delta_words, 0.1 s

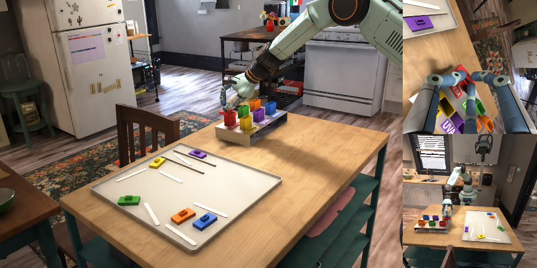R 65 426 1230, -58 74 34, 14 -32 94, 16, tips 0 -17 145, 10 6 144, -16 12 146. Base. Camera 574, -3 40 92, 100 6 0

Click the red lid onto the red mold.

R right 10 down 5 away 34 cw 6 close 1t500501500i503502501m500496500 B500500500
